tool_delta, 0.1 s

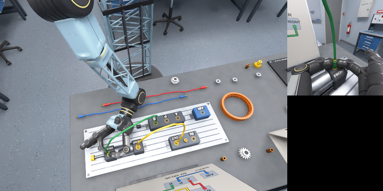R -159 702 131, -38 20 -90, -92 0 39, 6, tips 0 -17 157, 30 99 175, 0 13 158, -30 108 170. Base. Camera 781, -1 86 51, 100 2 0

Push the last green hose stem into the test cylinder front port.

R489500501500499500494t500517490m500473483r500500500
